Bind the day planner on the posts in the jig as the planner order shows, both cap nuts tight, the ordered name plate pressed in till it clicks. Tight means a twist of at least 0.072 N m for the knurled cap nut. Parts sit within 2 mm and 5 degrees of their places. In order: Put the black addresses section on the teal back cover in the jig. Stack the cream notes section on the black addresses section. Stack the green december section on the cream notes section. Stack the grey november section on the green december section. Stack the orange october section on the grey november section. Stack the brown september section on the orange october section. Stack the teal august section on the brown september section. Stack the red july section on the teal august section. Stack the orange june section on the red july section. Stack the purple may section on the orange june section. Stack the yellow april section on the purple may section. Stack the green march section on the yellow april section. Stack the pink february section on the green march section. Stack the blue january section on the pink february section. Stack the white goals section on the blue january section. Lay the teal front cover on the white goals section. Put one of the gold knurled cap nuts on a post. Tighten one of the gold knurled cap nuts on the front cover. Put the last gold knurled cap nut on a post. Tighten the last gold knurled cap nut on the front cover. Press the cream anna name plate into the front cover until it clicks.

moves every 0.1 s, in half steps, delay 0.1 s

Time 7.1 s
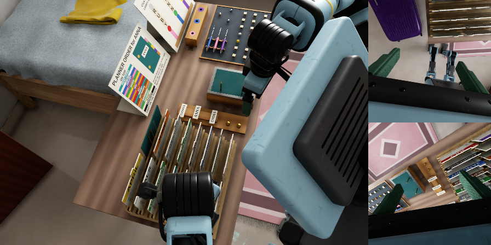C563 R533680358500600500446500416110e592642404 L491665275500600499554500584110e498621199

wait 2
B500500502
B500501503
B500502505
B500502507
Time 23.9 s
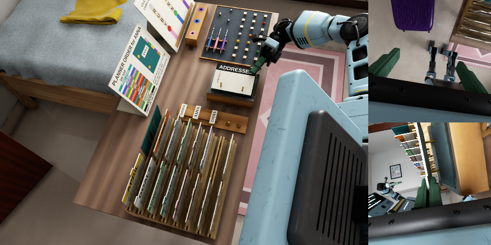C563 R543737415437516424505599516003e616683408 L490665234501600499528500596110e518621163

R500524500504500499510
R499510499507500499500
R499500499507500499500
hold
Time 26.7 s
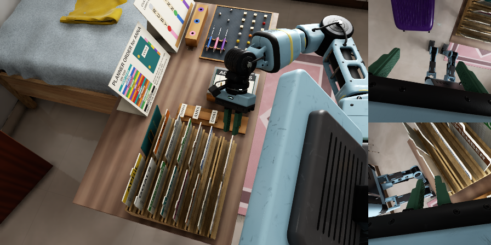C563 R515715345487577437421531554022e595686410 L490665234500600499528501596110e518621163

R446500392533466518500
R446500392533468518500
R451504404529472517500
R460508422524476514500
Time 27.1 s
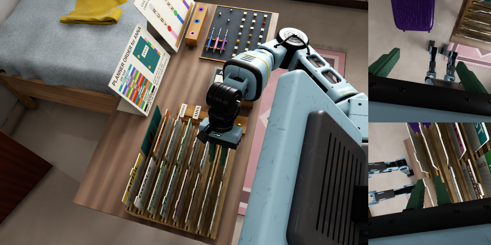C563 R503715322490588455407508537022e562688403 L490665234500600499528501596110e518621163

R475510452515484508500
R487510477507492504500
R496508493503498503500
R500504497
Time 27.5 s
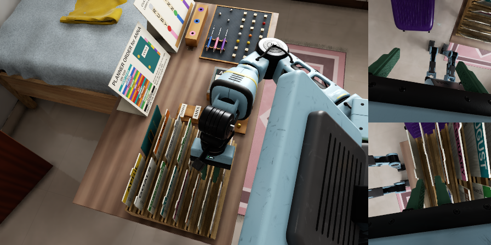C563 R499717312489592462404500528022e547687394 L490665234500600499528500596110e518621163

hold
hold
R499514501e503500500
R497530503e507508504
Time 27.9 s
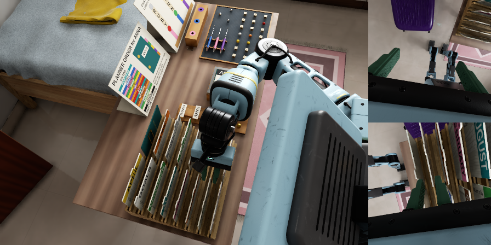C563 R499718312489592463404499528022e546687394 L490665234501600499528500596110e518621163

R497548503
R497558503
R499548501
R499534501
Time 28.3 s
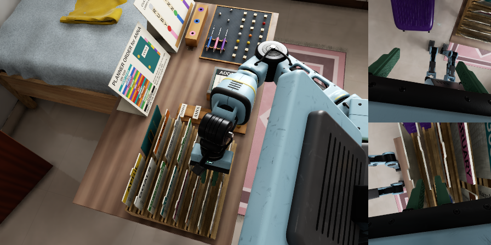C563 R498728313489592463404500528022e548691394 L490665234501600499528500596110e518621163

R500518500
hold
hold
R500498500499500499478
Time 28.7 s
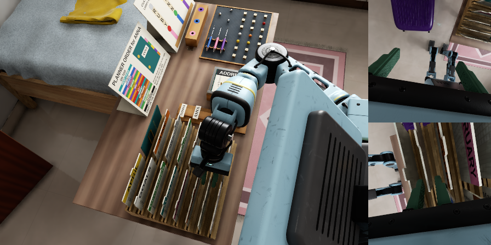C563 R498732313489592463404500528022e549693394 L490665234501600499528500596110e518621163

hold
R500500500
hold
R500498500
